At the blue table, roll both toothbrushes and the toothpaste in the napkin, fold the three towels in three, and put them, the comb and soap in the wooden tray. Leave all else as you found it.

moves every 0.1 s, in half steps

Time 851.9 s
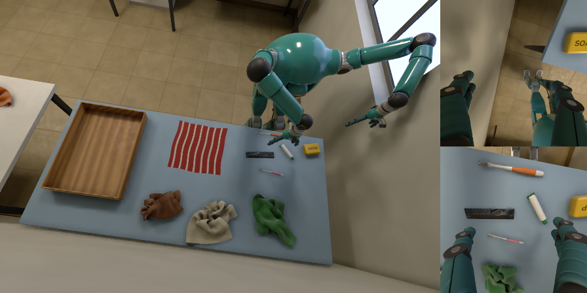C566 R611738361500600499600500508126t500425646i512574647m488574647e555648398 L726730392501600501400501491126t500575645i512426647m488426647e755646456

hold
B500499500
B500497499
B500494498
B499491498
B499488497
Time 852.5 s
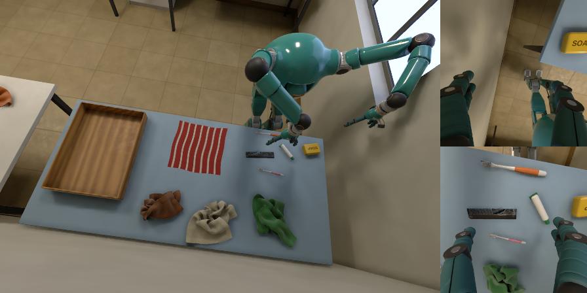C566 R608738361500600499600500508126t500425646i512574647m488574647e552648399 L724730391501600501400501491126t500575645i512426647m488426647e752646455

B499486496
B499483496
B499480495
B499478494
B499476493
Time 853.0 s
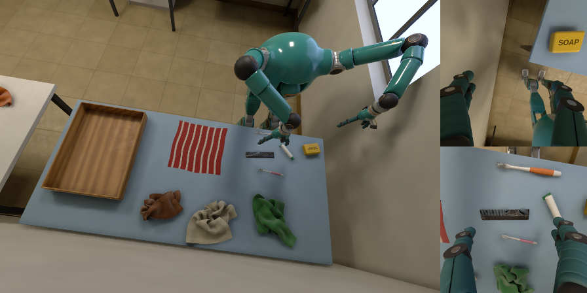C566 R596738361500600499600500506126t500425646i512574647m488574647e540648400 L712730389501600500400501493126t500575645i512426647m488426647e742646453

B499473493
B499471493
B498469492
B498468492
B498466491
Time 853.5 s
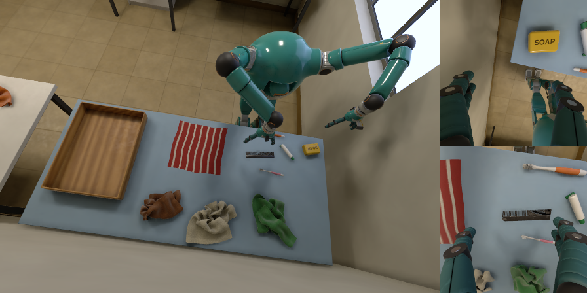C566 R576738362500600499600500503126t500425646i512574647m488574647e522648402 L693730387501600500400501496126t500575645i512426647m488426647e725646450

B498465491
B498464491
B498462490
B498462490
B498462490
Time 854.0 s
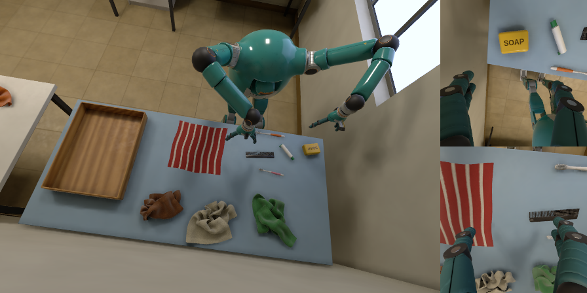C566 R551738364500600499600500499126t500425646i512574647m488574647e498648406 L669730384501600500400501500126t500575645i512426647m488426647e703646446

B498461490
B498461490
B498461490
B498462490
B498463490
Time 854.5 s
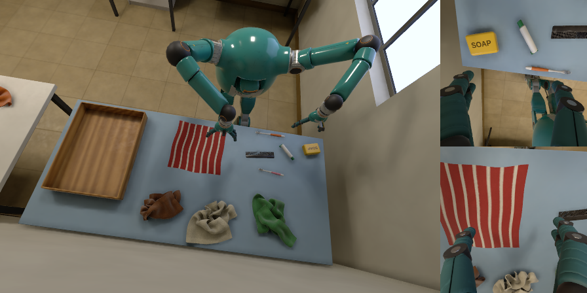C566 R525738367500600499600500495126t500425646i512574647m488574647e474648411 L643730383501600500400501504126t500575645i512426647m488426647e680646443

B498463490
B498464491
B498465491
B498466491
B498468492
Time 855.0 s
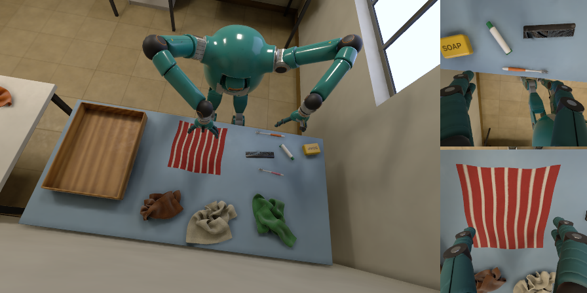C566 R501738370500600499600500492126t500425646i512574647m488574647e452648417 L620730382501600500400501507126t500575645i512426647m488426647e658646441

B498470492
B499472493
B499475493
B499477494
B499479494
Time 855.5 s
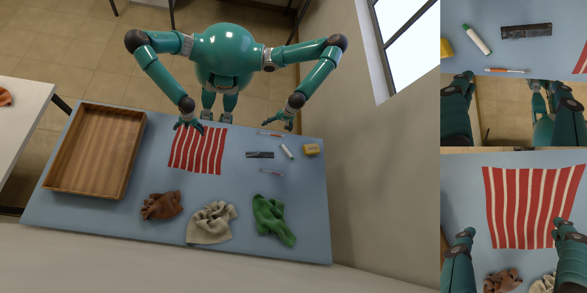C566 R483738373500600499599500489126t500425646i512574647m488574647e435648421 L602730382501600500401501510126t500575645i512426647m488426647e642646440

B499481495
B499484496
B499486497
B499489497
B500492498
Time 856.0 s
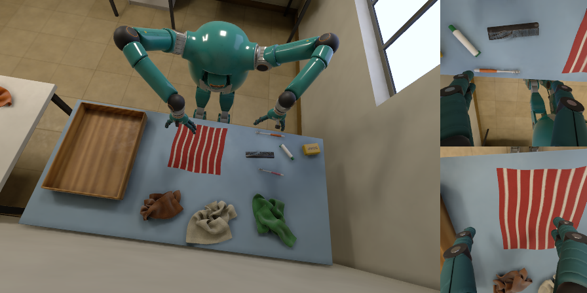C566 R473738376500600499599500487126t500425646i512574647m488574647e425648424 L592730382501600500401501512126t500575645i512426647m488426647e633646440

B500495499
hold
hold
hold
B503499500
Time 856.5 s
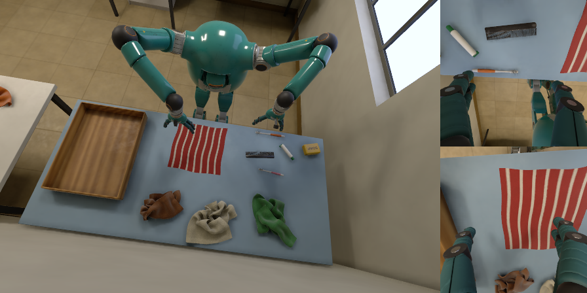C566 R472738376500600499599500487126t500425646i512574647m488574647e424648424 L591730383501600500401501512126t500575645i512426647m488426647e632646440

B515495500
B529490500
B539486500
B541486500
B534489500
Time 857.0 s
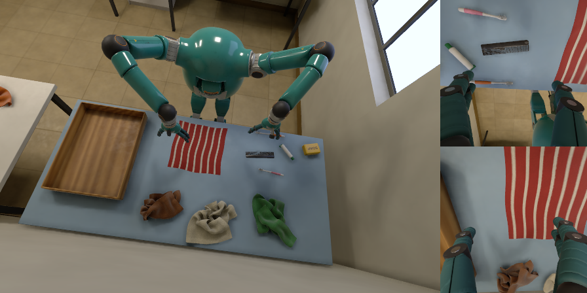C566 R464738361500600499599500487126t500425646i512574647m488574647e417648410 L583730367501600501401501512126t500575645i512426647m488426647e625646425

B518494500
hold
hold
hold
hold
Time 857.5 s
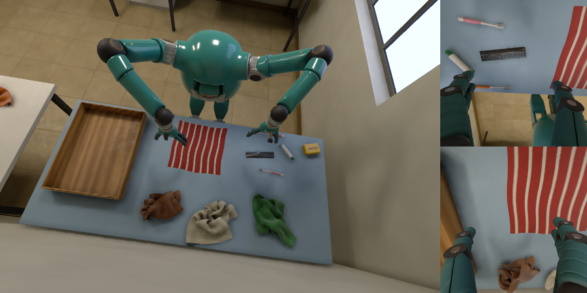C566 R463737358500600499599500487126t500425646i512574647m488574647e415648405 L581730364501600500401501512126t500575645i512426647m488426647e622646421

hold
hold
hold
R497500499500490500500t500505500i500495500m500495500 L506506504500490500500t500495500i500505500m500505500e513512502
R496500495500478500500t500512500i500488500m500488500 L512512509500478500500t500488500i500512500m500512500e524522502
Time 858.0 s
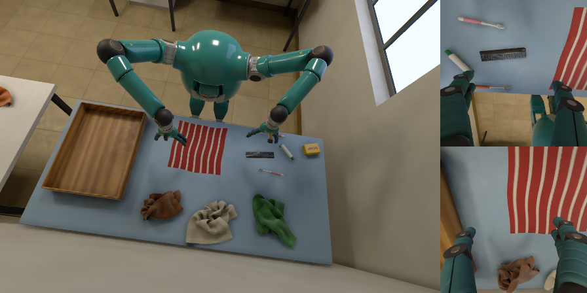C566 R462738357500600499600500490126t500426646i512573647m488573647e414648405 L582731364501600500400501509126t500574646i512427647m488427647e624647421

R495500493500474500500 L514514510500474500500t500488500i500512500m500512500e524520507
R496500495500474500500t500510499i500490499m500490499 L515514512500474500500t500490500i500511500m500511500
R494502496500474500500t500507500i500489500m500489500 L515518514500474500500t500493500i500511500m500511500
R494500494500474500500t500506500i500489500m500489500 L516518516500476500500t500495500i500511500m500511500
R493500492500476500500t500506500i500488500m500488500 L518518515500476500500t500495500i500511500m500511500
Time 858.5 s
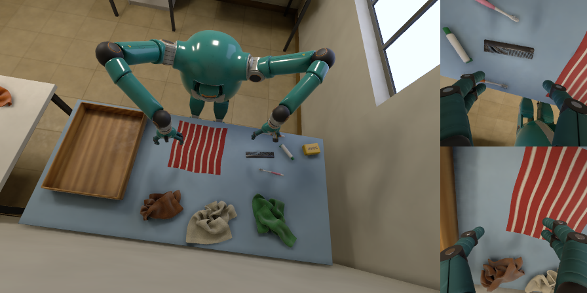C566 R461738355500600499599500515096t500442646i512554647m488554647e413650405 L586735367501600500401501484095t500558646i512446647m488446647e629652423

R493500492500476500500t500506500i500489500m500489500 L520520514500474500500t500494500i500511500m500511500
R494500494500474500500t500507500i500488500m500488500 L521520516500474500500t500492500i500511500m500511500
R494500494500474500500t500508500i500488500m500488500 L521520518500476500500t500492500i500511500m500511500
R493500492500474500500t500509500i500488500m500488500 L523522517500476500500t500491500i500512500m500512500
R493500492500474500500t500509500i500494500m500494500 L521522518502474499500t500491500i500512500m500512500
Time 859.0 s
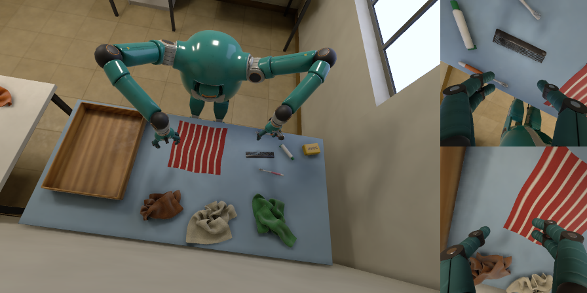C566 R459738353500600499592500539068t500452646i512537647m488537647e411653404 L592741372500600500408500461069t500548646i512462647m488462647e633654428

R493500492500476500500t500509500i500495500m500495500 L523522517502474499500t500491500i500511500m500511500
R490502491500476500500t500509500i500496500m500496500 L524522519500474500500t500491500i500506500m500506500
R490500491500474500500t500507500i500499500m500499500 L524522519500474500500t500489500i500504500m500504500
R493500492500474500500t500508499i500492499m500492499 L523524517500476500500t500488500
R493500492500476500500t500503500i500498500m500498500 L523524517500476500500t500492498i500508498m500508498
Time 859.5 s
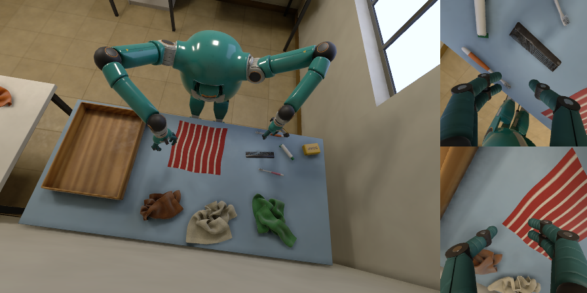C566 R456738351500600500580500560050t500465646i512531647m488531647e409655403 L598747377500600500420500439043t500533646i512472647m488472647e631650432

R492500490500476500500t500506499i500495499m500495499 L523522517500474500500t500497500i500501500m500501500
R493500492500474500500t500502500i500502500m500502500e500500500 L521522518500474500500t500498500i500499500m500499500
R493502492500474500500 L521522518500476500500
R493500492500474500500 L521522518500476500500
R493500492500476500500 L523522517500474500500e501498508
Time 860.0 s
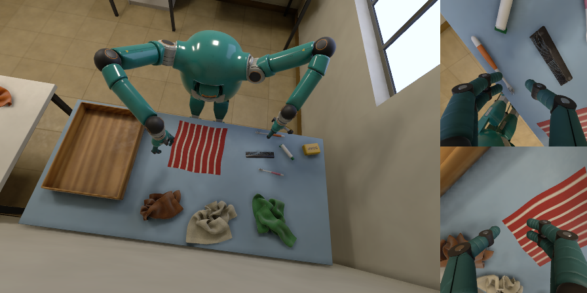C566 R454738348500600500563500578045t500468645i512530646m488530646e409657403 L604753382500600500437500422037t500528646i512473647m488473647e629647434

R493500492500476500500 L521520516500474500500e510506509
R494500494500474500500 L518520515500476500500e506504506
R494500494500474500500 L518518515500476500500
R494502494500476500500 L518518515502474499500
R494500494500476500500 L517516513500474500500
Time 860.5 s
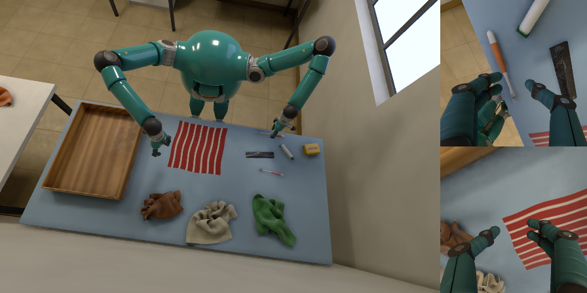C566 R453738346500600500542500591045t500468645i512530646m488530646e408659402 L609759387500600500458500409038t500528646i512473647m488473647e629647436

R494500494500474500500 L517516511500474500500
R496500495500474500500 L514514510500474500500
R496500495500474500500 L512512511500476500500
R496500495500474500500 L512510509500476500500
R497500497500478500500 L509508507500476500500
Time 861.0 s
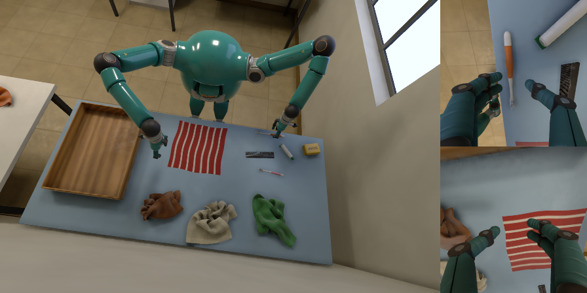C566 R451738345500600500518500598045t500468645i512530646m488530646e407661402 L613762390500600500481500402038t500528646i512473647m488473647e628646435

R499500498500486500500 L506506504500486500500
hold
hold
hold
L505514502500498500500t500498500i500501500m500501500
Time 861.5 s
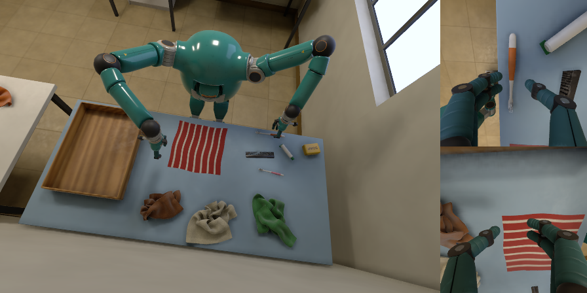C566 R451738345500600500512500599045t500468645i512530646m488530646e407661402 L614764391500600500488500401037t500528646i512473647m488473647e628645435

L512528504t500490497i500507498m500507498
L514532504500498500500t500496500i500503500m500503500
L511528502t500492498i500506499m500506499
L505522502t500483494i500514496m500514496
L503514501499498498500t500497500i500503500m500503500
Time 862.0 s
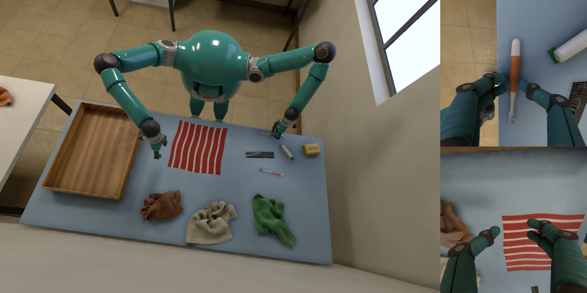C566 R451738345500600500512500599045t500468645i512530646m488530646e407661402 L617771392500600500489500401018t500517643i512481645m488481645e630650431

L500510500t500506502i500497501m500497501
L500510500i500493503m500493503
L500508500t500507502
L500504500
L500504500
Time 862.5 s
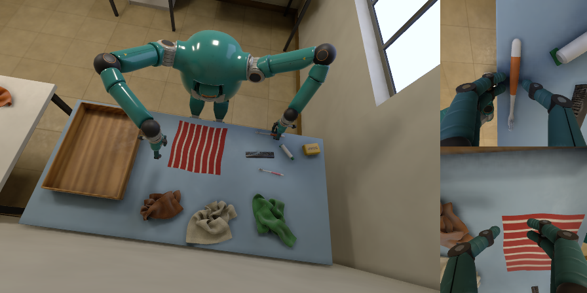C566 R451738345500600500512500599045t500468645i512530646m488530646e407661402 L617773391501600500490500401026t500523645i512479646m488479646e631651429

Li500498500
Lm500498500
hold
Lt500496500i500503501m500503501
L501500502t500495500
L501498502m500504500
Lt500495500i500505500m500506500
Lt500495500i500506500m500506500
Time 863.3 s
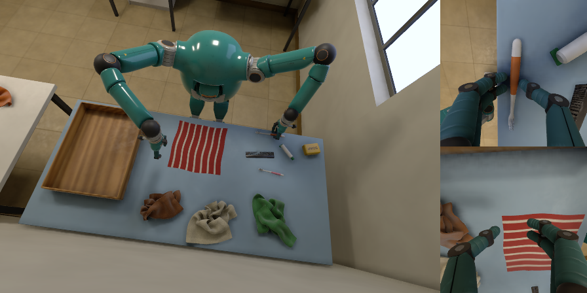C566 R451738345500600500512500599045t500468645i512530646m488530646e407661402 L617772392500600500490500401018t500517645i512482647m488482647e631651430

Lt500495500i500506500m500505500
Lt500495500i500506500m500506500
Lt500495500i500506500m500506500
Lt500499499i500502499m500501499
Lt500495498i500504498m500503498
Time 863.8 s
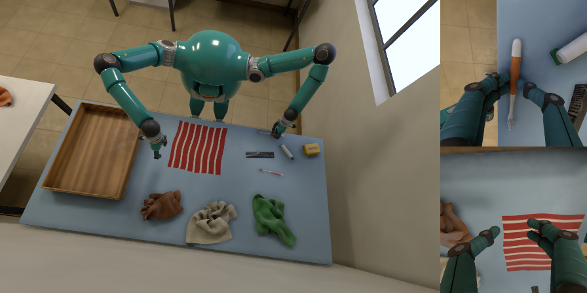C566 R451738345500600500512500599045t500468645i512530646m488530646e407661402 L617772392500600500490500401009t500514646i512487648m488488648e631650430

L500494500t500494497m500504498
L498486501t500493497i500505498
L498482501
L494478500i500503499m500503499
L480470497t500498500i500503500m500503499
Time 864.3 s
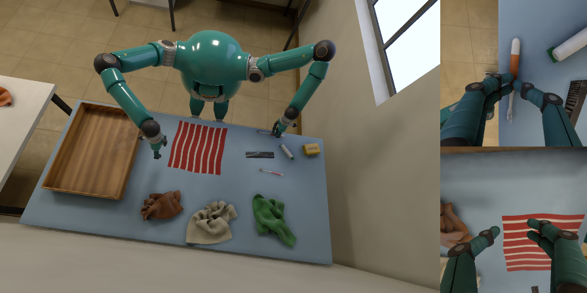C566 R451738345500600500512500599045t500468645i512530646m488530646e407661402 L616768392500600500490500401000t500507643i512492645m488492646e629648432

L466466495t500500502i500502501m500503501
L458464494e496492514
L457468492t500499502i500503501m500502501e510506516
L473482495t500499500i500501500m500501500e512510511
Lt500495498i500504498m500504498e505506502
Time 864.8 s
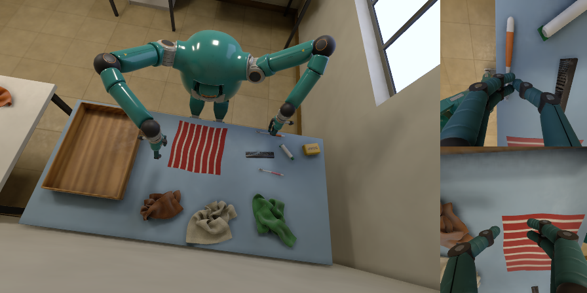C566 R451738345500600500512500599045t500468645i512530646m488530646e407661402 L607760390501600500490500401000t500506645i512495646m488495647e629646435

Lt500491496i500508497m500508497
Lt500490496i500508497m500508497
Lt500495498i500504499m500504499
Lt500505503i500494503m500494503
Lt500522507i500475506m500475506
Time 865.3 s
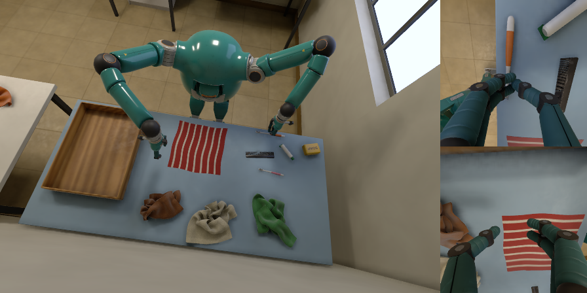C566 R451738345500600500512500599045t500468645i512530646m488530646e407661402 L606760390500600500490500401000t500506646i512494647m488494647e629646435

Lt500554506i500447505m500447505
Lt500561500i500444500m500444500
Li500460497
Lt500525493i500474494m500475494
Lt500511496i500485496m500485496
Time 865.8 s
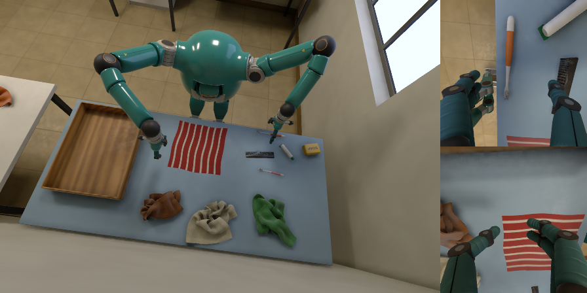C566 R451738345500600500512500599045t500468645i512530646m488530646e407661402 L606760390500600500490500401122t500571647i512432649m488433649e629646435

hold
Lt500498499i500501499m500501499
Lt500489499i500511499m500511499
L502502499t500489499
L504504501t500489499i500510499m500510499
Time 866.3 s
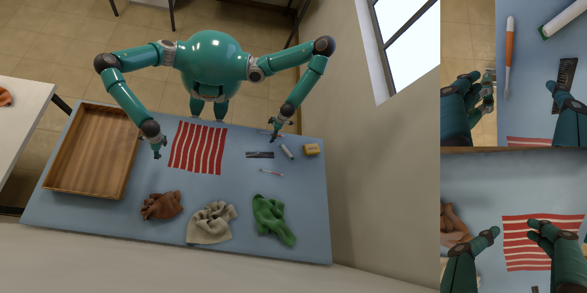C566 R451738345500600500512500599045t500468645i512530646m488530646e407661402 L607760390500600500490500401108t500563645i512438647m488438647e629646435

L504504501t500492500i500511500m500511500
L504502501t500494500i500512500m500512500
L504504501t500495500i500512500m500512500
L504504501t500494500i500512498m500511498
L504504501t500493500i500512492m500512492
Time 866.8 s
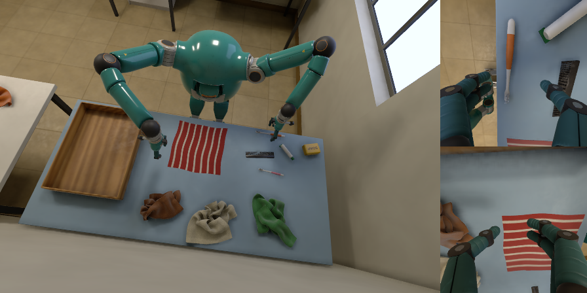C566 R451738345500600500512500599045t500468645i512530646m488530646e407661402 L608762390500600500490500401081t500554646i512455646m488455646e629647435

L504504501t500492500i500513487m500513487
L505504502t500491498i500512486m500512486
L505504502t500491494i500511491m500511491
L504504501t500491491i500510496m500510496
L504506501t500490488i500506499m500509499
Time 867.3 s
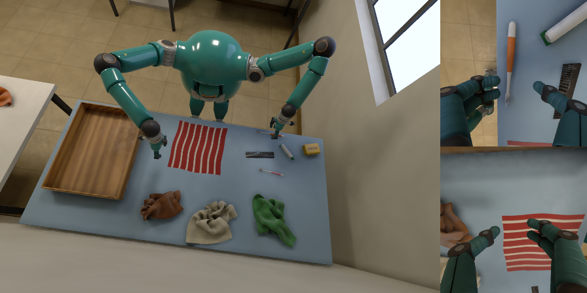C566 R451738345500600500512500599045t500468645i512530646m488530646e407661402 L609763390500600500490500401048t500539639i512474631m488474631e629647435

L506506500t500489489i500505500m500505500
L507504502t500490493i500504500m500503500
L505504502t500493497
L504506501t500494499
L506506500t500495500
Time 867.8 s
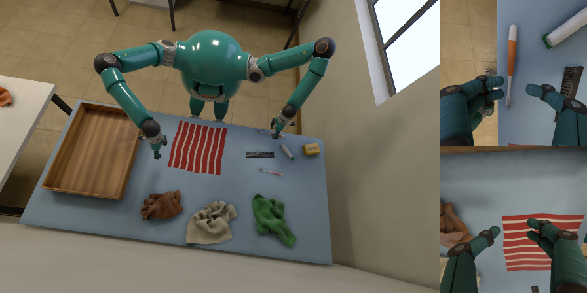C566 R451738345500600500512500599045t500468645i512530646m488530646e407661402 L611764391500600500490500401031t500526629i512478631m488478631e630648435

L507504502t500495499i500501499m500501499
L505504502t500494499i500503499m500503499
L504504501t500500499i500501500m500501500
L504506501t500500501i500499501
L505506502
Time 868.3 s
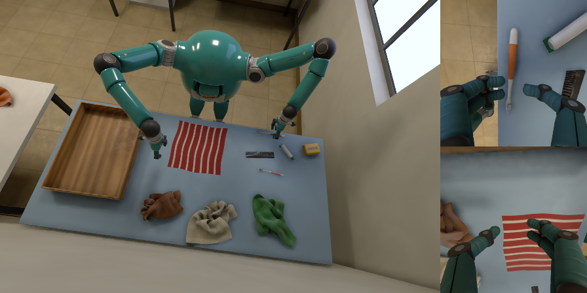C566 R451738345500600500512500599045t500468645i512530646m488530646e407661402 L612766391500600500490500401026t500523629i512479631m488479630e630648434

L505504502i500499500m500499500
L504504501
L504504501
L504504501
L504504501
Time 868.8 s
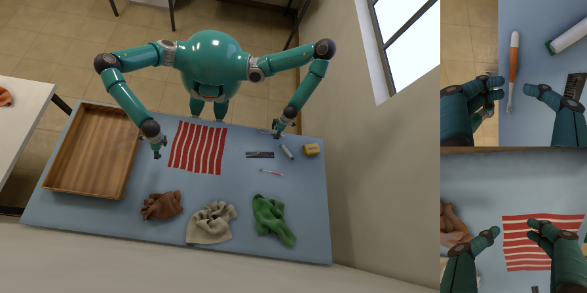C566 R451738345500600500512500599045t500468645i512530646m488530646e407661402 L614767391500600500490500401026t500522630i512479631m488479630e630648434

L504502501
L504502501
L504502501
L504504501
hold
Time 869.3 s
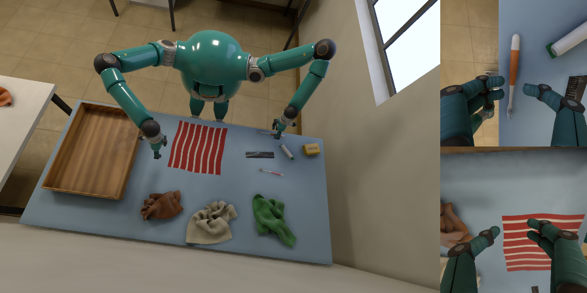C566 R451738345500600500512500599045t500468645i512530646m488530646e407661402 L615767392500600500490500401026t500522630i512479631m488479630e630649434

hold
hold
L504512501500502500500
L509524501500504500500
L508528499501504502500
L506526500500504500500
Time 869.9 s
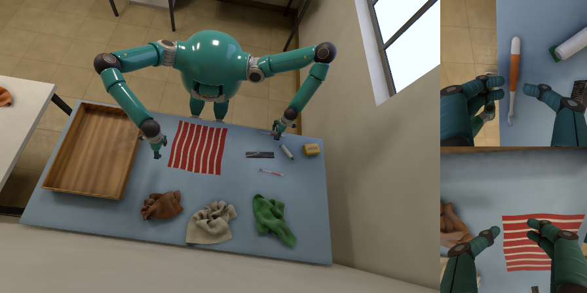C566 R451738345500600500512500599045t500468645i512530646m488530646e407661402 L616772392500600500487500401026t500522630i512479631m488479630e633652432

L504520501
L502514499
L499510498
L500510500
L500508500
